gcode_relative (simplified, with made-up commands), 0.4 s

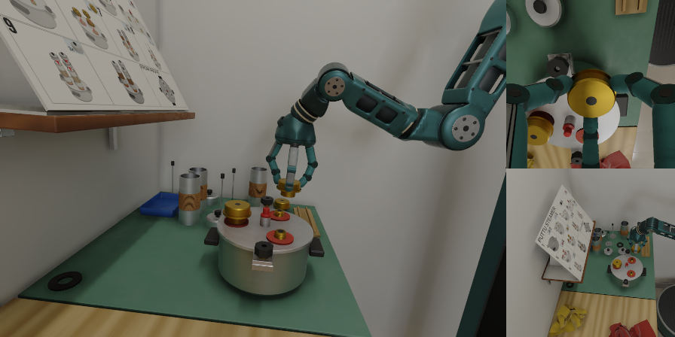R 501 -33 177, 2 0 -100, -81 59 -2, 48, tips 0 -31 152, 28 16 152, -28 16 152. Base. Camera 576 568 341, 2 -97 -22, -100 -4 7

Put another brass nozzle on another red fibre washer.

G91 G1 X13.1 Y88.0 Z15.3 A-0.5 B0.3 C11.4 S32.7
